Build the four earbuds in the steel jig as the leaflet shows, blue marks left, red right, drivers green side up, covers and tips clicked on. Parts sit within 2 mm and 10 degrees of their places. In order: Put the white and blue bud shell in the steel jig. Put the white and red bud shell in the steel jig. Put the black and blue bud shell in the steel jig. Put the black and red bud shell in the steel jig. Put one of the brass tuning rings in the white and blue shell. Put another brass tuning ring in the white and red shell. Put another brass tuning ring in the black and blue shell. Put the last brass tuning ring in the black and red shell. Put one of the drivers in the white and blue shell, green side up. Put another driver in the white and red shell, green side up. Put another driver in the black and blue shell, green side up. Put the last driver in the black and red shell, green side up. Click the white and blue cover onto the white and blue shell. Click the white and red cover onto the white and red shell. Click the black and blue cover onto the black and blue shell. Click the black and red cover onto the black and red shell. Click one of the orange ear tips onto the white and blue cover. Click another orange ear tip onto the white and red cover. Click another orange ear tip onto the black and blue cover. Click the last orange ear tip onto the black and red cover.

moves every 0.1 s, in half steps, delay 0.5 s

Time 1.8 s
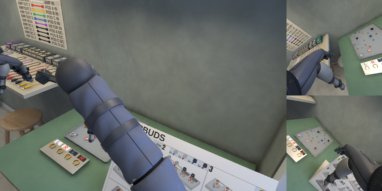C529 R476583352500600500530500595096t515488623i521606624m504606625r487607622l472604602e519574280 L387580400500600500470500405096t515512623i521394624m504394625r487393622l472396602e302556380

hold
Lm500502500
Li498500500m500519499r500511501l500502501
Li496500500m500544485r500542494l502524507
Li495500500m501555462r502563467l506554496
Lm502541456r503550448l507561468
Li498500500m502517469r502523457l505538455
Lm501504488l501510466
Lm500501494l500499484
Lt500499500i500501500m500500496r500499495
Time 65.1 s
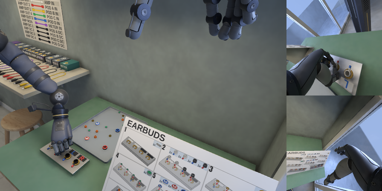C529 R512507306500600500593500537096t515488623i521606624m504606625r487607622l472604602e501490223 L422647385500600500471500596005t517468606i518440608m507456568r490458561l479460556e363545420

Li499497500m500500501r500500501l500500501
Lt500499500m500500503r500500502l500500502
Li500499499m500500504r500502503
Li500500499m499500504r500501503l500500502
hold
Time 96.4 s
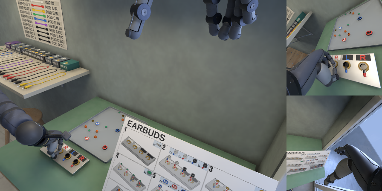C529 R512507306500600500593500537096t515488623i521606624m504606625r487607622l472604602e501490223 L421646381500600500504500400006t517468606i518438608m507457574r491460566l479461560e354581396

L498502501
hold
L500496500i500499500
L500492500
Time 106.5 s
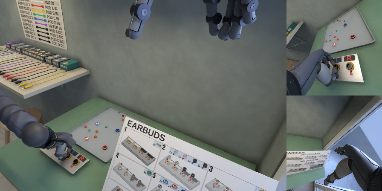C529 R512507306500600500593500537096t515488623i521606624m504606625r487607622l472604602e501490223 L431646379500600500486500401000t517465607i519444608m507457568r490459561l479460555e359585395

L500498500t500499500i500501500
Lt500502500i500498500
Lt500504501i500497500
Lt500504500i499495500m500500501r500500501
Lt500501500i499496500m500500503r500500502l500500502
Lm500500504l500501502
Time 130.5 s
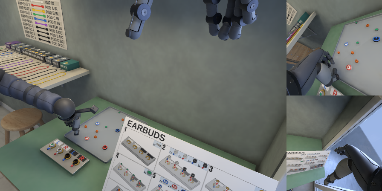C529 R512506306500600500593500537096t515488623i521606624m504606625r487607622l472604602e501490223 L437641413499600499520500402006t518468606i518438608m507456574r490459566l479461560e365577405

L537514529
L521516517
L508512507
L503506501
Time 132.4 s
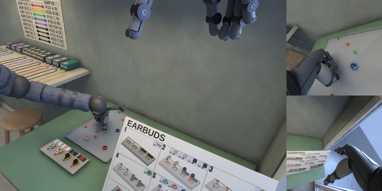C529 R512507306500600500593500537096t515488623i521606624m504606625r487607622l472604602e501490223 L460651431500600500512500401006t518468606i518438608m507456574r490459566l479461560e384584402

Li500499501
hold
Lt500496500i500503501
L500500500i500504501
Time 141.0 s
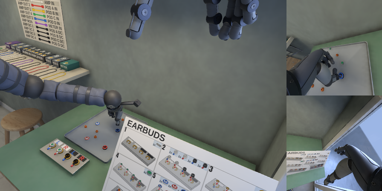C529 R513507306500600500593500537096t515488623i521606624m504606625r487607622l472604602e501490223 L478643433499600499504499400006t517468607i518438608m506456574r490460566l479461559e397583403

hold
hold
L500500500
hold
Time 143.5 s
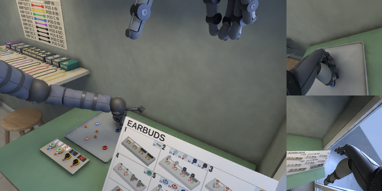C529 R512507306500600500593500537096t515488623i521606624m504606625r487607622l472604602e501490223 L482652436500600500503500400001t517465607i518441609m506456574r490460566l479461559e404585399

Lm500500497r500499498
Lr500499498l500499498
L500498500
L500484500
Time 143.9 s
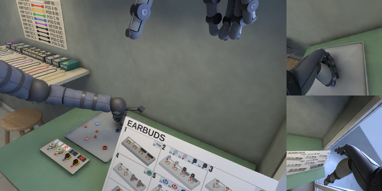C529 R512507306500600500593500537096t515488623i521606624m504606625r487607622l472604602e501490223 L482652436500600500503500400001t518466606i519443608m506456571r490460564l479461558e404585399

L497468497
L486456484500502500500
L470454467
L450464443500504500500e440492518
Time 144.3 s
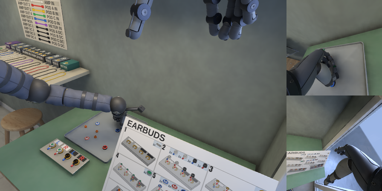C529 R512507306500600500593500537096t515488623i521606624m504606625r487607622l472604602e501490223 L482652436500600500503500400001t518466606i518443608m506456569r490459561l478460556e404585399

L433480425500506500500
L426492417498508501500
L425496415498508501500
L427498415500508500500
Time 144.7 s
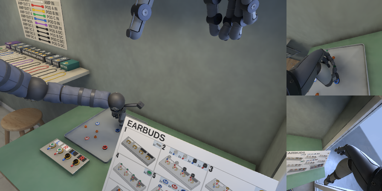C529 R513507306500600500593500537096t515488623i521606624m504606625r487607622l472604602e501490223 L480644434500600500503500400001t518466606i518443608m506456568r490459561l478460555e401584401

L427498415498508501500e441492500
L425498415499508503500e447490500
L425498415499508503500e450492496
L425500415500508500500e452496491
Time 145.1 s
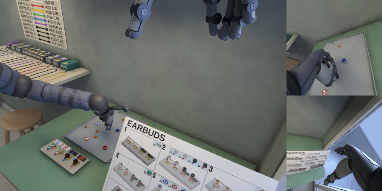C529 R512507306500600500593500537096t515488623i521606624m504606625r487607622l472604602e501490223 L464640416501600500497500400001t518466606i518443608m506456568r490459561l478460555e383583403

L427500416500508500500e458500488
L437502427
L450504441498504501500
L467510460
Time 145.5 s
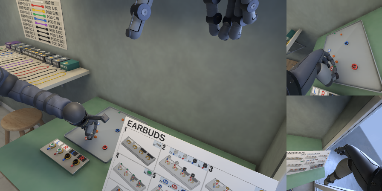C529 R512507306500600500593500537096t515488623i521606624m504606625r487607622l472604602e501490223 L448639397500600500491500400001t518466606i518443608m506456568r490459561l478460555e371582403

L479514477
L491512489
L498506496
hold
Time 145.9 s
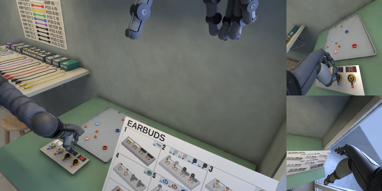C529 R512507306500600500593500537096t515488623i521606624m504606625r487607622l472604602e501490223 L434640382501600500487500401001t518466606i518443608m506456568r490459561l478460555e363582400

L501502502
hold
hold
hold
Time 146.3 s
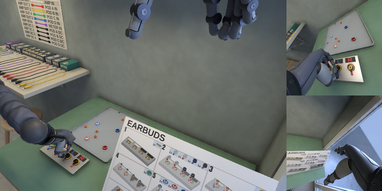C529 R512507306500600500593500537096t515488623i521606624m504606625r487607622l472604602e501490223 L431642379500600500486500401001t518466606i518443608m506456568r490459561l478460555e361583398

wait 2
L500506500
L498512501
L497514499
L500510500
L500508500
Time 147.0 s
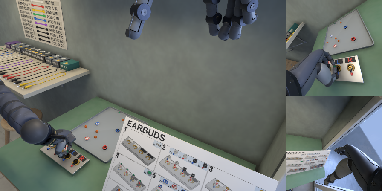C529 R512507306500600500593500537096t515488623i521606624m504606625r487607622l472604602e501490223 L432642379500600500486500401001t518466606i518443608m506456568r490459561l478460555e362583398

hold
L500504500
L500504500
L500504500
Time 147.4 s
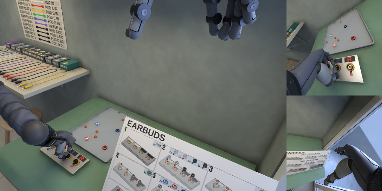C529 R512507306500600500593500537096t515488623i521606624m504606625r487607622l472604602e501490223 L431644379500600500486500401001t518466606i518443608m506456568r490459561l478460555e361583398

L500504500
hold
hold
hold
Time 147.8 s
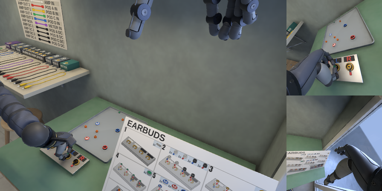C529 R512507306500600500593500537096t515488623i521606624m504606625r487607622l472604602e501490223 L432646379500600500486500401001t518466606i518443608m506456568r490459561l478460555e361584397

hold
hold
Lt500498499i500501500
L500498500t500499500i500501500
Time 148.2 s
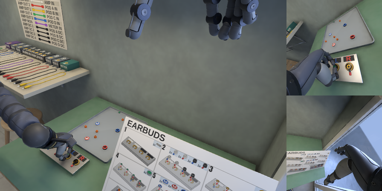C529 R512507306500600500593500537096t515488623i521606624m504606625r487607622l472604602e501490223 L432646379500600500486500401001t518466606i519443608m506456568r490459561l478460555e361584397

Lt500502500i500498500
L500498500t500504501i500497500
Lt500503500i500496500
Lt500501500i499496500m500500502r500500502l500500502
Lm500500504r500501503
Lm500500505r500501503
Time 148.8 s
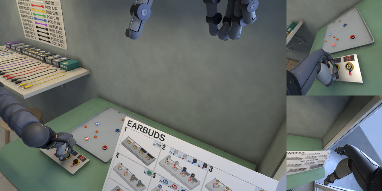C529 R512507306500600500593500537096t515488623i521606624m504606625r487607622l472604602e501490223 L432646379500600500486500401002t518466606i519443608m506456568r490459561l478460555e361584397

L500498500m500500502r500500502l500500502
L500486500501502502500m500500502r500500502
L504472505502504504500
L524470520501512508500l501501501
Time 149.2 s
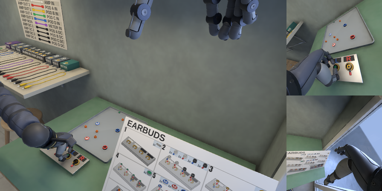C529 R512507306500600500593500537096t515488623i521606624m504606625r487607622l472604602e501490223 L432646379500600500486500401006t518469606i518438608m506457570r490459563l478460557e361584397

L547476536502522514500l501501501e539486529
L565488552505536520500e552482534
L579498563507546521500e554482533
L582502566510554522500e551480530
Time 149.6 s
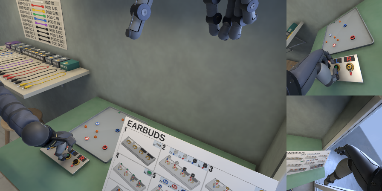C529 R512507306500600500593500537096t515488623i521606624m504606625r487607622l472604602e501490223 L432644379499600500485500401007t518469606i518437608m506457573r490460565l478460558e361583397

L579502563512558521500
L575502560514560518500
L570504558515562515500
L561504563514562511500
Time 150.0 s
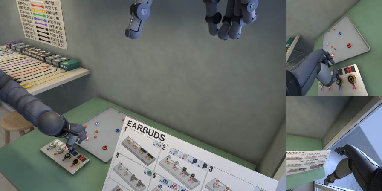C529 R513507306500600500593500537096t515488623i521606624m504606625r487607622l472604602e501490223 L444640390487599506461500408007t518469606i518437608m506457574r490460566l479461559e372580404

L551504569511562506500
L538504575505562502500
L527504580502564499500
L513504584499564498500
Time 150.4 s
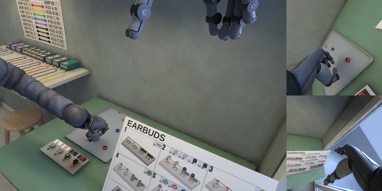C529 R512507306500600500593500537096t515488623i521606624m504606625r487607622l472604602e501490223 L460640404478595524426500433007t518469606i518437608m506457574r490460566l479461559e380576409

L505504585497560499500
L501500572498546496500
L500500555498534496500
L499502542497530499500
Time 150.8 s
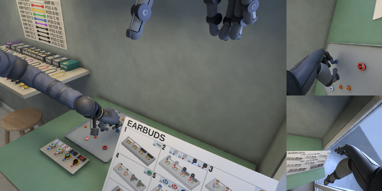C529 R512507306500600500593500537096t515488623i521606624m504606625r487607622l472604602e501490223 L470641420489592537404499473007t518469606i518437608m506457574r490460566l479461559e379566415

L501502541498528501500e527460516
L500502539500524500500e533460516
L500500535499518498500e529470511
L499500531500514500500e518482505
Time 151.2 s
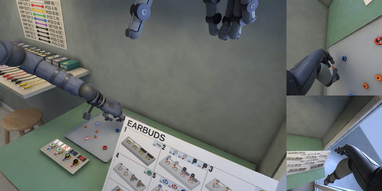C529 R512507306500600500593500537096t515488623i521606624m504606625r487607622l472604602e501490223 L471642436503593537400499509007t518469606i518437608m506457574r490460566l479461559e377556419

L498500529503512501500e512496501
L501500526500512500500e505508498
L502502523500514500500e502520495
L502502523499514498500
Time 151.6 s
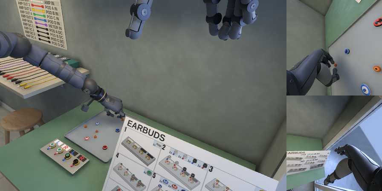C529 R512507306500600500593500537096t515488623i521606624m504606625r487607622l472604602e501490223 L472642443509593536403499525007t518469606i518437608m506457574r490460566l479461559e382550422

L502500523500514500500
L500500530500516500500
L503504547500520500500
L501510556500522500500
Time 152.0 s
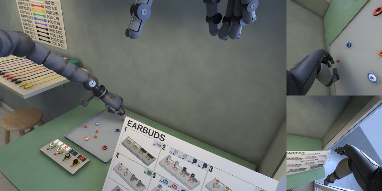C529 R512507306500600500593500537096t515488623i521606624m504606625r487607622l472604602e501490223 L472642450512593535406499535007t518469606i518437608m506457574r490460566l479461559e385549422

L502514543500518500500
L501516522500512500500
L500510509
L499504503502502499500
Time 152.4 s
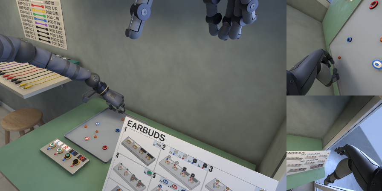C529 R512507306500600500593500537096t515488623i521606624m504606625r487607622l472604602e501490223 L473643458517593533411500546007t518469606i518437608m506457574r490460566l479461559e387556420

hold
hold
hold
hold
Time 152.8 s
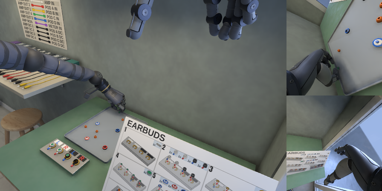C529 R513507306500600500593500537096t515488623i521606624m504606625r487607622l472604602e501490223 L473645463520593531416500554007t518469606i518437608m506457574r490460566l479461559e394561417

hold
hold
hold
L503506501
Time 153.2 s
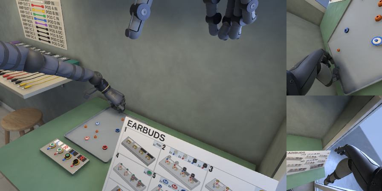C529 R512507306500600500593500537096t515488623i521606624m504606625r487607622l472604602e501490223 L473646464521593531416500555007t518469606i518437608m506457574r490460566l479461559e395562417

L503512503
L506514504
L505512506
L504514505
L502516504
L500514500
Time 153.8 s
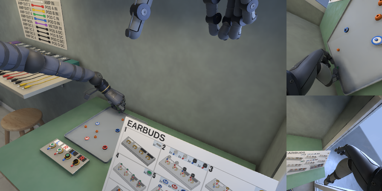C529 R512507306500600500593500537096t515488623i521606624m504606625r487607622l472604602e501490223 L473647464521593531416500555007t518469606i518437608m506457574r490460566l479461559e395562417

L501508502
hold
L500500500
hold
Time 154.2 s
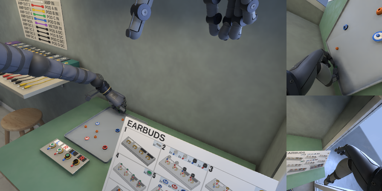C529 R512507306500600500593500537096t515488623i521606624m504606625r487607622l472604602e501490223 L474650465521593531416500555007t518469606i518437608m506457574r490460566l479461559e400565415

hold
Lt500496500i501504500
Lt500495500i501505500
Li501505500
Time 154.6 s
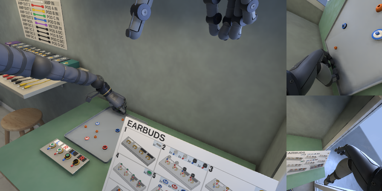C529 R512507306500600500593500537096t515488623i521606624m504606625r487607622l472604602e501490223 L474651465521593531416500555007t518469606i518437608m506457574r490460566l479461559e403567413

Li500505500
Lt500503500i500501500
Lt500501498i500502498m500500499r500500499l500500499
Lt500500498m500500497r500500497l500500498
Lt500498499i500502499l500500497
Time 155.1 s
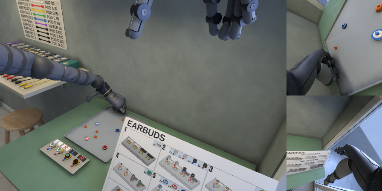C529 R512507306500600500593500537096t515488623i521606624m504606625r487607622l472604602e501490223 L474651465521593532416500555002t518466606i519440608m506457574r490460566l479461559e403567413

Lm500500497r500500497
Lm500500497r500499498l500499498
Lr500499498
Li500503499
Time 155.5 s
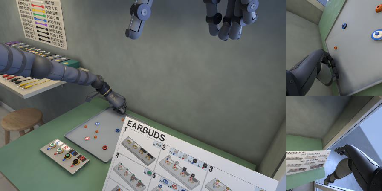C529 R512507306500600500593500537096t515488623i521606624m504606625r487607622l472604602e501490223 L474651465521593532416500555001t518466606i519443607m506457573r490460565l479461559e403567413

Lt500498499
hold
hold
L497498499
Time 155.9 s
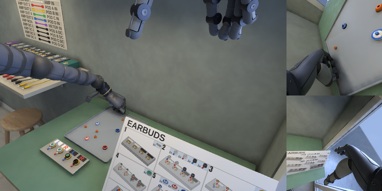C529 R512507306500600500593500537096t515488623i521606624m504606625r487607622l472604602e501490223 L474651465521593532416500555001t518466606i519443608m506457570r490460562l478460556e403567413

L495496494
L487494482
L479494468
L469496455
L465498446
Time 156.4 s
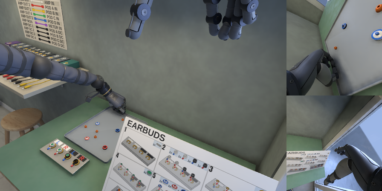C529 R512507306500600500593500537096t515488623i521606624m504606625r487607622l472604602e501490223 L474651465521593532416500555001t518466606i518443608m506457569r490459561l478460556e402566414

L469502450
L476504460
L484504474
L492504486496500502500
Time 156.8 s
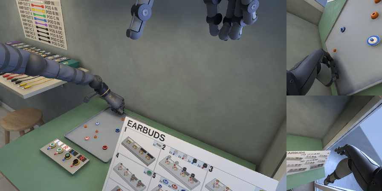C529 R513507306500600500593500537096t515488623i521606624m504606625r487607622l472604602e501490223 L471650460520593532416500554001t518466606i518443608m506457569r490459561l478460555e390563417

L498504495486500508500
L500502500476500515500
L502500504471500519500
L503500503471500519500
